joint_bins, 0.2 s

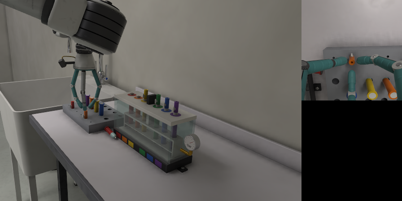R joints 61 47 -80 120 68 -89 28, 481 -159 84, 0 1 -100, 72 69 0, 22, tips 0 -17 199, 15 9 199, -15 9 199. Torso joints 485. Base. Camera -109 -895 411, 77 56 -30, 60 -80 5

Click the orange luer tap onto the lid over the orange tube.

125 127 126 125 124 131 127 32 128 128 128 128 128 128 128 128 128 128 128 128 128
